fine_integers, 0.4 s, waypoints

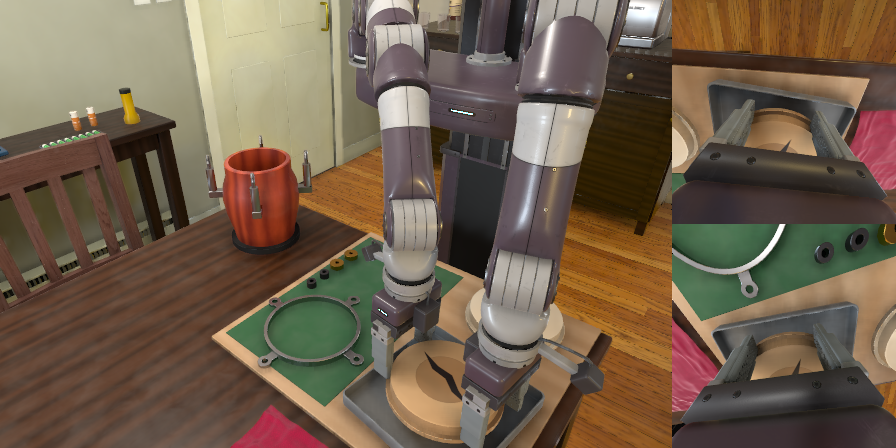R 445 184 59, -1 -1 -100, -100 8 1, 79. L 458 337 57, 0 0 -100, 100 -8 0, 79. Base. Camera 883 486 597, -61 -61 -51, -69 72 -3
44496,18358,5903,21177,-23035,19,7889,45827,33707,5679,-23115,-21238,-55,7871,0,0,0

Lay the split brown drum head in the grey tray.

44650,19062,3503,21370,-23189,13,7773,45678,33285,2879,-22931,-21454,93,7777,23,30,2
